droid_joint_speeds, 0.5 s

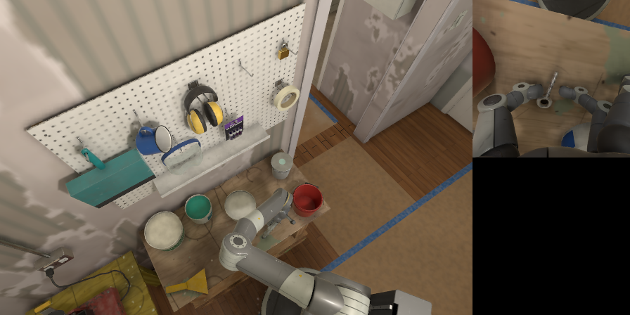R joints 0 87 -57 110 -62 -68 26, 367 -353 4, 0 0 -100, 47 88 0, 26, tips 0 -26 158, 30 125 157, 0 24 160, -30 125 157. Torso joints 988. Camera 317 129 1519, 23 -43 -87, -92 -38 -6

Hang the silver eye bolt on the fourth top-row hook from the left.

[0.00, 0.00, 0.00, 0.00, 0.00, 0.00, 0.00, 0.90, 0.000, 0.010, 0.000, 0.000, 0.000, 0.000, 0.000, -0.011, -0.001, 0.000, 0.000, 0.000, 0.000]
